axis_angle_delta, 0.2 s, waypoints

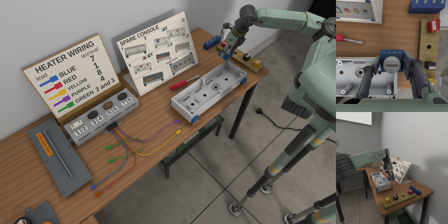R 684 -7 148, 26 4 -97, 18 -98 0, 55. Base. Camera -10 743 960, 51 -28 -81, -51 -86 -2

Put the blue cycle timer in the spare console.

position: -2.3 5.0 0.0; rotation: 0.82 0.42 0.39 0.3; gripper: 4.5
